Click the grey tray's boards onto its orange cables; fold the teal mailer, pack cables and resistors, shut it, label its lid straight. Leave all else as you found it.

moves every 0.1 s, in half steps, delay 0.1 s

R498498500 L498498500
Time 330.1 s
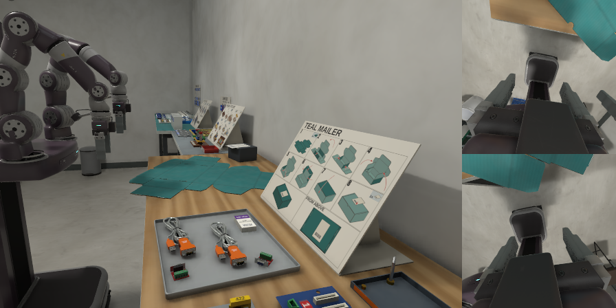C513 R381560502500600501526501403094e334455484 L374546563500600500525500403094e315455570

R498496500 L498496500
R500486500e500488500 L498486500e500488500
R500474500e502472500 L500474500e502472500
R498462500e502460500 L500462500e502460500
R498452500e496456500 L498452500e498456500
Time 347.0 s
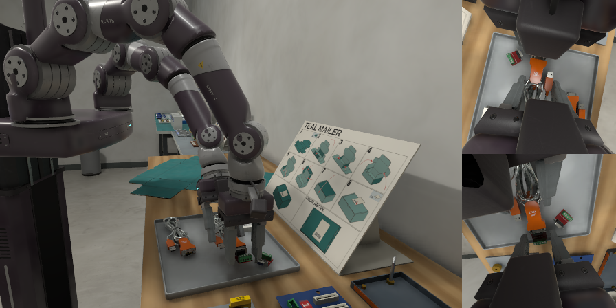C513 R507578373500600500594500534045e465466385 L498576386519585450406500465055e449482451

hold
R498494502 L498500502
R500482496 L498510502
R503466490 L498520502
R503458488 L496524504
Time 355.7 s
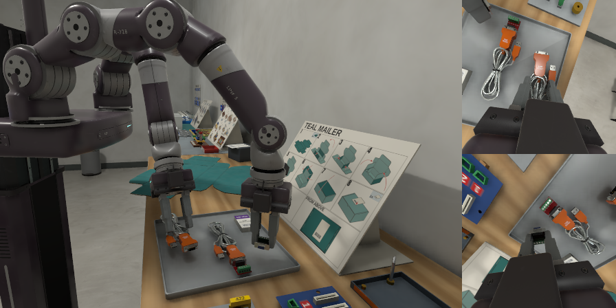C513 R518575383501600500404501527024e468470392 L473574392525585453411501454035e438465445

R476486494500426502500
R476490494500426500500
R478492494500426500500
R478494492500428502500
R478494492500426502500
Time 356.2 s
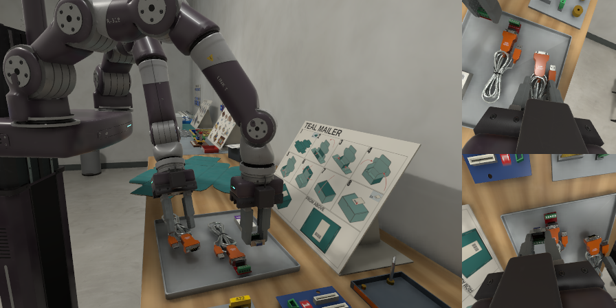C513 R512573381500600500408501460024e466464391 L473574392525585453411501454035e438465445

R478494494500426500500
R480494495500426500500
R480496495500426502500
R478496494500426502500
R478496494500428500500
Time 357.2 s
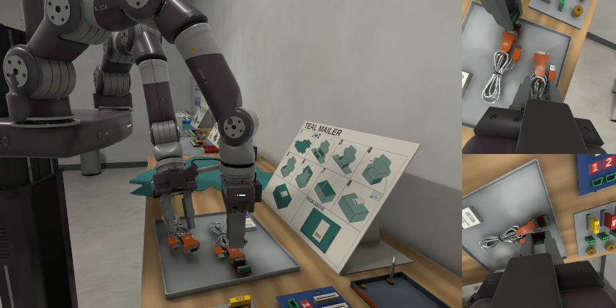C513 R502572376500600500521500402024e461459387 L473574391525585453411501454035e438465445

R478498494500428500500e499490490 Le500500502
R478500492500426500500
R478500494500426500500
R480500495500426500500
R480500495500426500500
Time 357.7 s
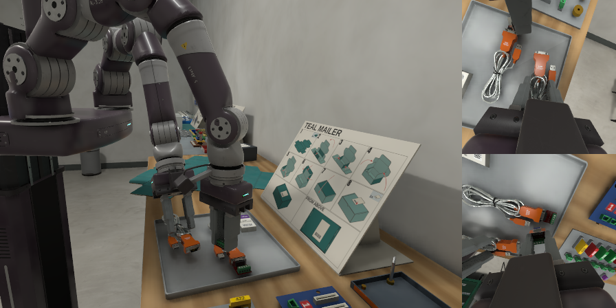C513 R497572374500600500578500438024e460457385 L473574391525585453411501454035e438465445

R478502494500428502500
R478502494500426500500
R478502494500426500500
R476504494500426500500
R476506496500428500500
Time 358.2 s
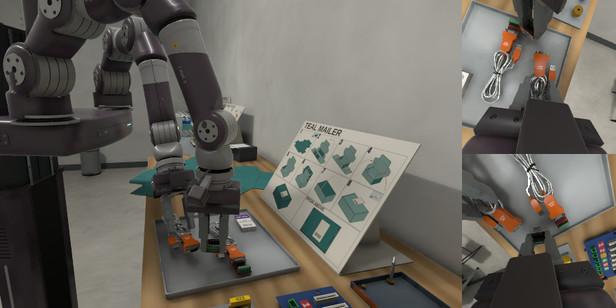C513 R492573372500600500600500501024e459456384 L473574391525585453411501454035e438465445

R478508500500430500500
R483510509500450500500
R485512513500472500500
R487514517
R489514517
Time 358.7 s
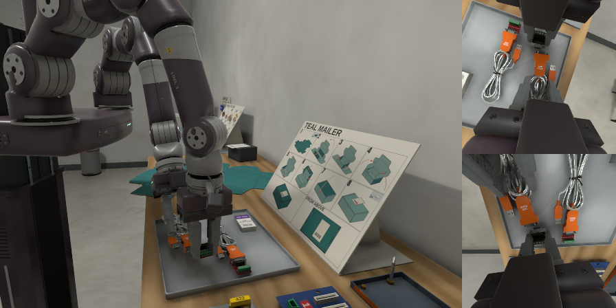C513 R488577373500600500589500545024e458456383 L473574392525585453411501454035e438465445

R493508514500500500500
R493502510500500500500
L500494494496502500500
hold
L500496494
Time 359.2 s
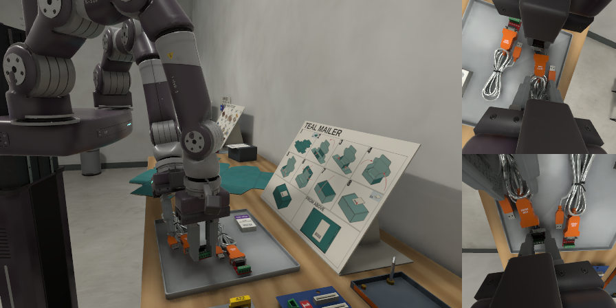C513 R487578375501600499589500546024e459457384 L473574392524585454411500454035e438465445

R496498504 L500496496
R498498498 L498496498
R503498492 L500498504
R513494483 L507508515
R522490479500500500500 L516518523500498500500
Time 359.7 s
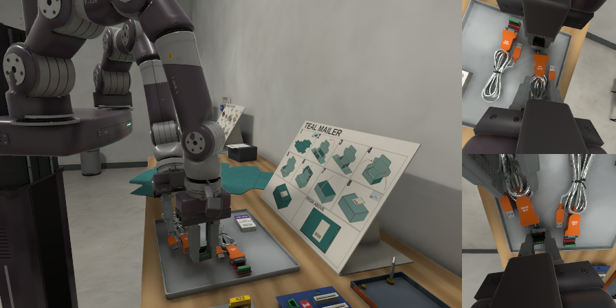C513 R488578373500600500589500545024e459458383 L473575393524585453411500454035e439465445

R517492487 L517524521
R506496496 L509524513
L500514506
L498502502500500500537
hold
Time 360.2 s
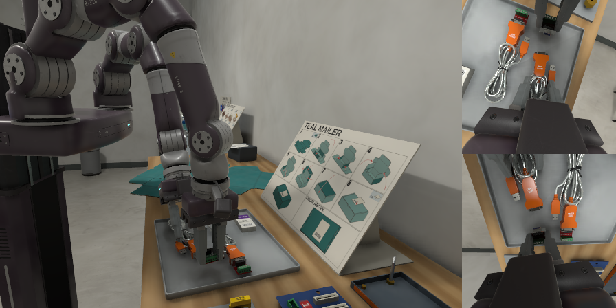C513 R491577371500600500589500546024e459459382 L476580396524585453411500454035e442469446

R498498502500498500500
hold
hold
L490500497
L484500495
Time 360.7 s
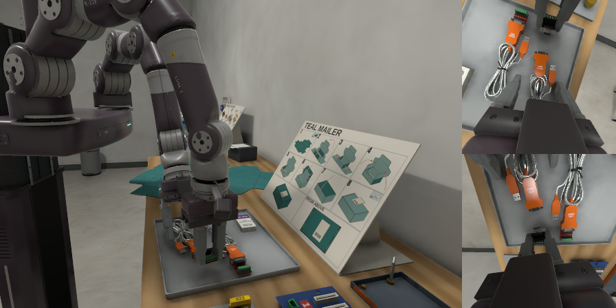C513 R491578371500600500589500546024e459459382 L476580396524585453411500454072e442469446

L486504495
L494508500
L498508502
L498506502
L498502502
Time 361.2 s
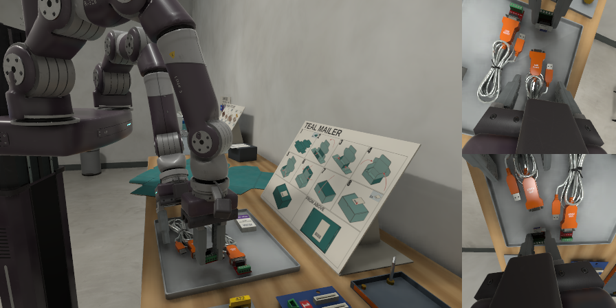C513 R491578371500600500589500546024e459459382 L474582395524585453411500454072e441471445

hold
hold
L502498496500496498500
L505498492500492498500
L502498494
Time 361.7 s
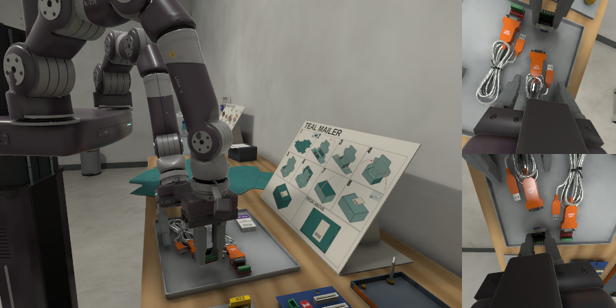C513 R491578371500600500589500546024e459459382 L475583394525585454412500452072e441472445

hold
hold
L498498502500498500460
L498498502500498500460
L496498502500500500473
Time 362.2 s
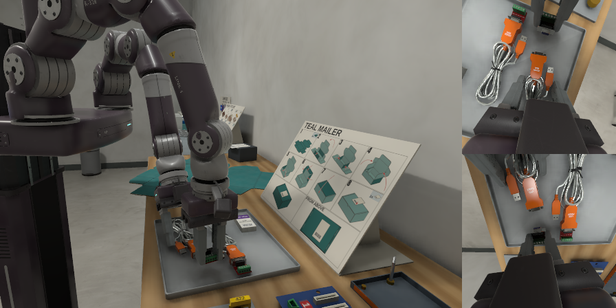C513 R491578371500600500589500546024e459459382 L475582393526585454413500450055e440472444

hold
R498498504 L498498502
R497502512500496500500
R497504518500492500500 L498494502
R497502514 L498476502
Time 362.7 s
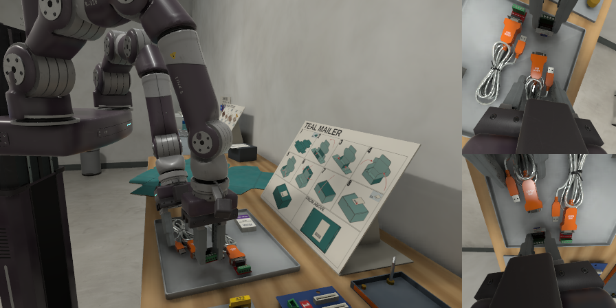C513 R490578372500600500588500548024e459459382 L475582393526585454413500450055e440472444

L498458502
R498498502 L498468502
R498498502 L498486502
L498496500
hold
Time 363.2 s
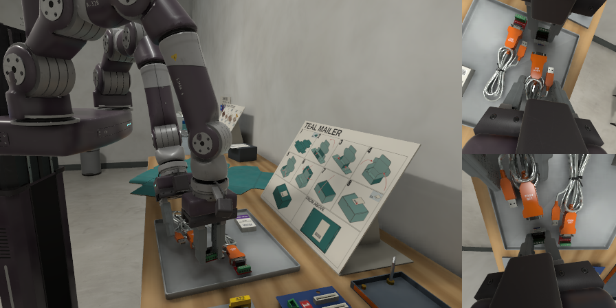C513 R490578373500600500587500549024e460459383 L475577393526585454413500450055e439467445

hold
R493498508506506502500
R491498513514512507500
R491498515517514509500
R491500515516512507500
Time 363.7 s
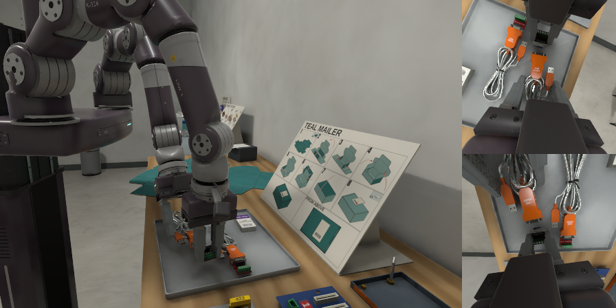C513 R489579375497600507590500544024e460460382 L475577393526585454413500450055e439467445

R491498515510508505500
R491498513
R493498510
R496498506
R494500504
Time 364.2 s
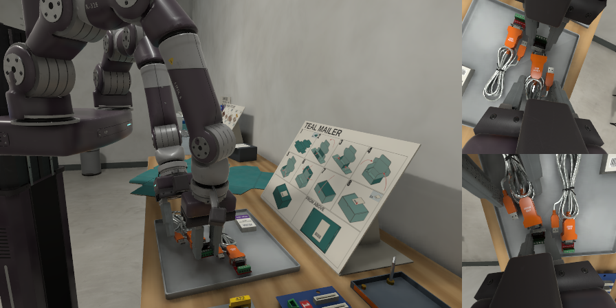C513 R488579377494599513592500540024e460460381 L475577393526585454413500450055e439467445

R492502501
R490502501
R492502501500498500500
R494500504494494496500
R498496504486488493500
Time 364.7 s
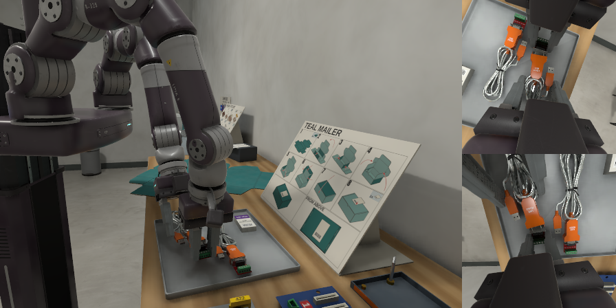C513 R487580377495599512591500541024e460461381 L475577393526585455413500450055e439467445

R498492506482486493500 L500496502
R499492508484486493500
R500494506490492495500
R500496506
hold
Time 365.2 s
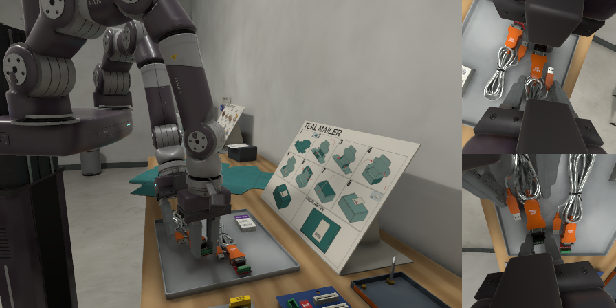C513 R487579378500600500587500549024e459458386 L475577394526585454413500450055e439467445

R498496504
hold
hold
R493496510
R491498515
R489498519
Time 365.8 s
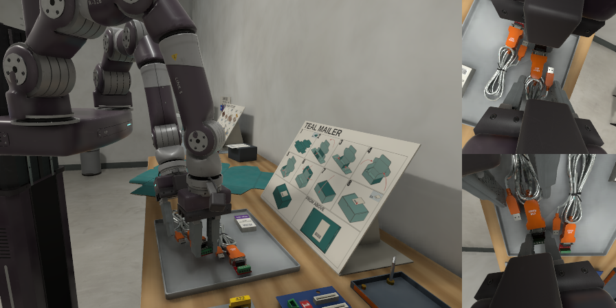C513 R487579378500600499587500549024e459457386 L475577394527585455413500450055e439467445

R486498521
hold
R489498511504500502500
R494498504
R496498498
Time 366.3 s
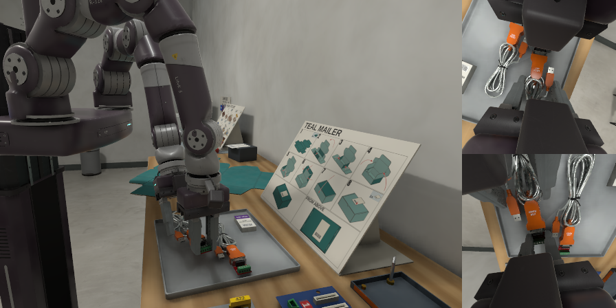C513 R487578380501600499587500550024e459457388 L474577395526586456414500449055e439466446

R501500492
R503500490
R502498494
hold
hold
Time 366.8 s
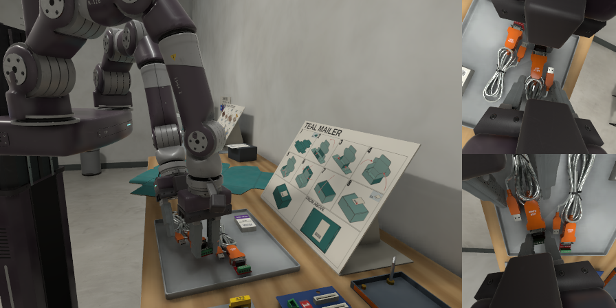C513 R488579378500600500587500549024e459458386 L475577393526585455413500450055e439467445

R500498502498500500521
R500498502
R498498502
R498494502 L498500502
R500480498 L498510502
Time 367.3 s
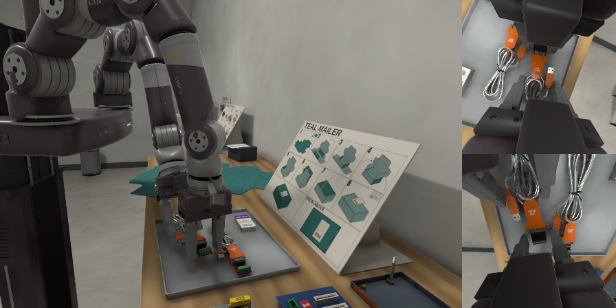C513 R488579378500600500587500549045e459458386 L475577393526585454413500450055e439467445

R505466492 L498520502
R505458488 L498524502
R505460484 L498524504
R502474470 L498514502
R499490454 L498504502498500500513
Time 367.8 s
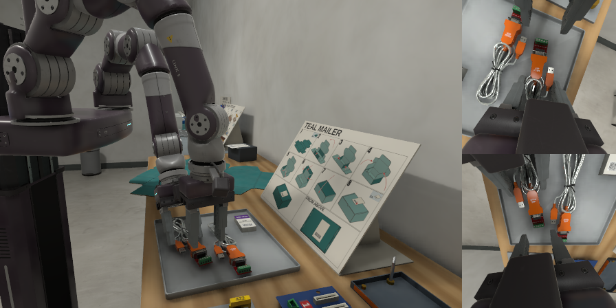C513 R489570374500600500587500549045e457452385 L475582393526585454413500450055e440472444

R500498444
R500498446 L498496502
R498498468 L496482506
L493466510
R498496502 L493458512
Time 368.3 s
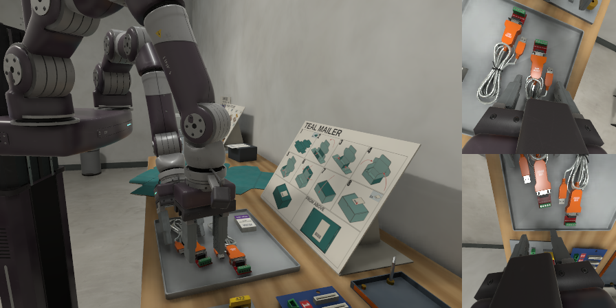C513 R489570363500600500587500550045e455453378 L475580393526585454413500450068e440471445

L493458510500500498500
Re498502500 L498466504503498490500e486472499
L502474502509496487500
L500482500529496508500
L498486500550498534500
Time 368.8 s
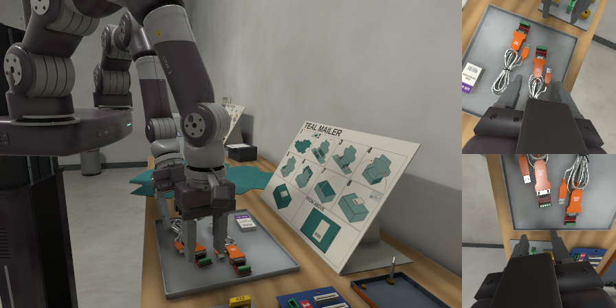C513 R489570363500600500587500549045e455453378 L474572395531585458414506449068e436462446

L500486500561500546500
R502498506500504500500 L503484508559498546500
R510490529502526498500 L507480537538492531500
R522482556502550496497 L515478571515486511500
R530476582502570496500 L525474602502480500500
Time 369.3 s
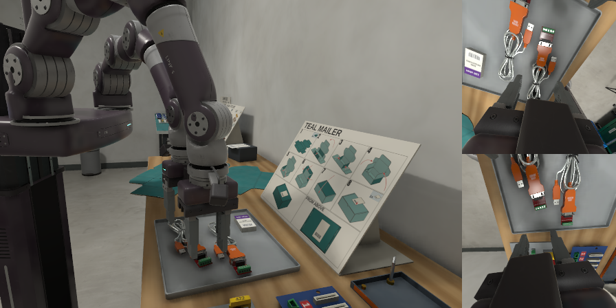C513 R491569366501600501593499538044e455453380 L475568399500600499415500447068e440468442

R535474595504582496470 L528472614498476496500
R539476597506588496500 L530472618498474496500
R539482595508590497486 L532472619500474498480
R539488595508590497500 L532476619500474498500
R539490595510588497500 L530478618500474498460
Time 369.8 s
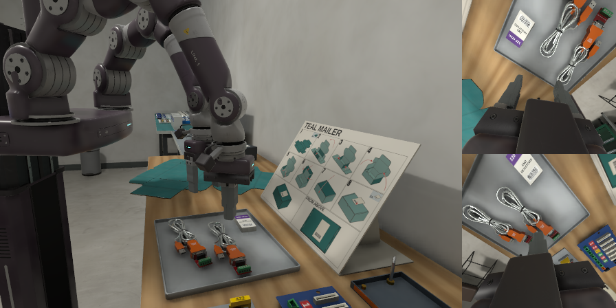C513 R501564391505600503592497462000e458449394 L483561429503600497428500430050e446453457

R539492597510588497500 L529480620500474498476
R537496597510588497500 L531482623500474496474
R539502597512588497500 L531484623500474496500
R539504595512586499500 L531486623498474498500
R532504581512574499500 L531490623498474498500
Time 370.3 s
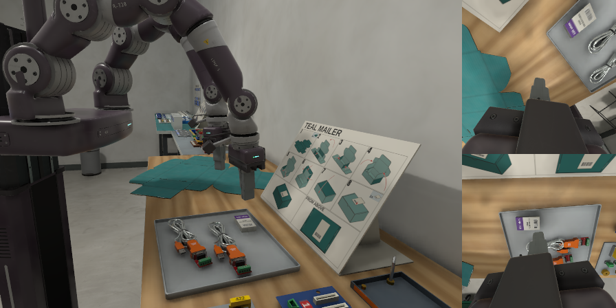C513 R512563416510599505536501407000e461452408 L492556459506600496447500415000e450445476

R525504564510558499500 L531492625500472498500
R514502535506532498500 L531492623500472498500
L531494623498474498500
R500498500502502498500 L529496620498474498500
L531498623500474498500
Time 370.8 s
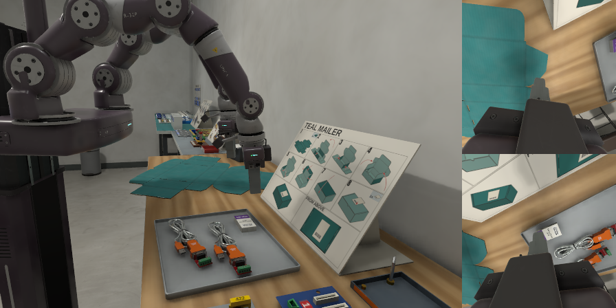C513 R517564427512599507502507400000e463455416 L501555491508599494468497405000e453443496

L531502623500474498500
L531506623498474498500
L531508623498474496500
L529508620498472496500
L525506602498476498500
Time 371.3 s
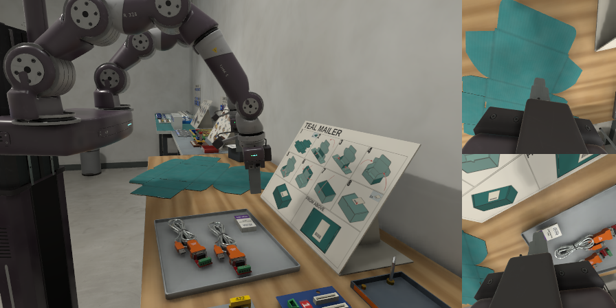C513 R517564427512599507501507400000e463455415 L510556523511599493491494401000e457448514

L518504580500482498500
L509502545
L503498516
L500498502
hold
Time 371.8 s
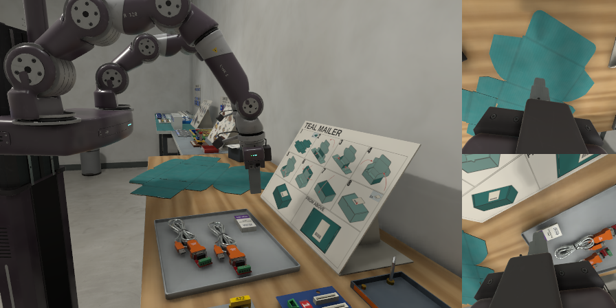C513 R517564427512599507501507400000e463455415 L514557537512599493501493400000e458454524

L498498500500500500500
hold
hold
R498500496
hold
hold
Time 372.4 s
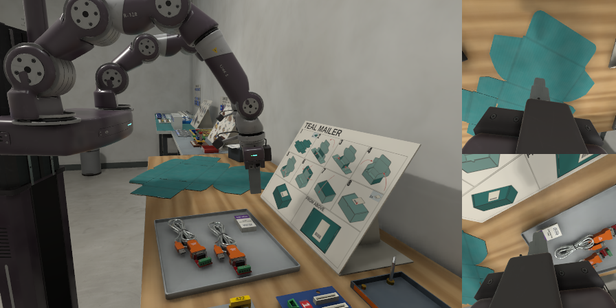C513 R517564427512599507502507400000e463455415 L514557537512599493501493400000e458454524

hold
B499502499
B496507497
B491516493
B485524490
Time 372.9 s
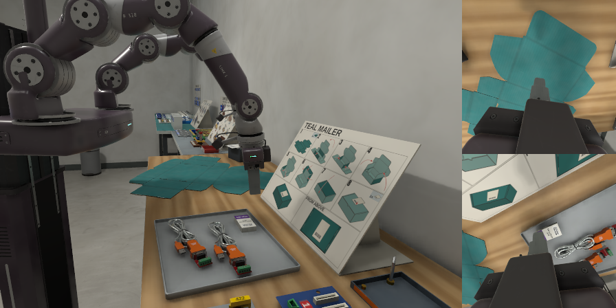C513 R516565427512599507501507400000e462456416 L513557537512599493501493400000e458454525

B481532487
B477540484
B474546481
B470551478
B468555477
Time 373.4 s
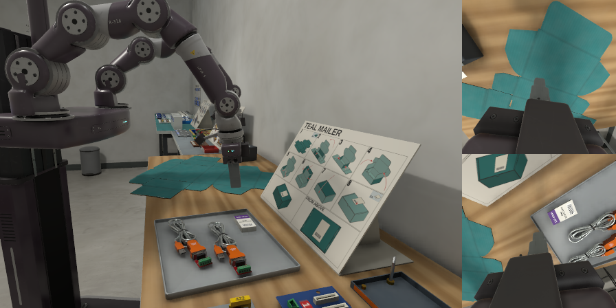C513 R502564440513599507495507400000e450455430 L506557550512599492495493400000e451454539

B467558476
B465561475
R498498502 B464562474
B465560475
B467558476
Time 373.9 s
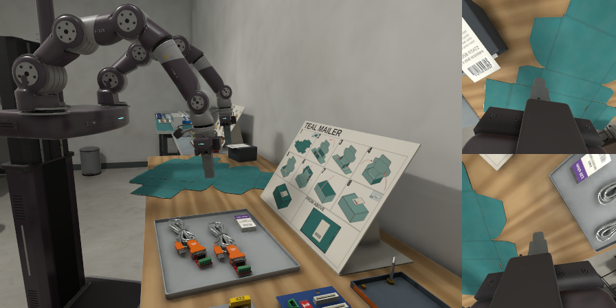C513 R482564461513599505486507401000e430455455 L496557570511599491486493401000e440454563

B468556477
B471551478
B473547480
B477540483
B481532487
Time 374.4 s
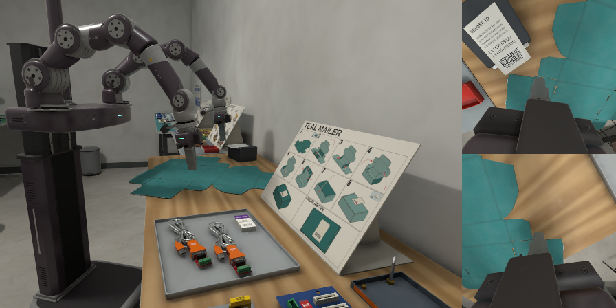C513 R467564480514599504478507403000e413456479 L490557588510599490478493403000e433454586

B485525490
B490517493
B495508496
hold
hold
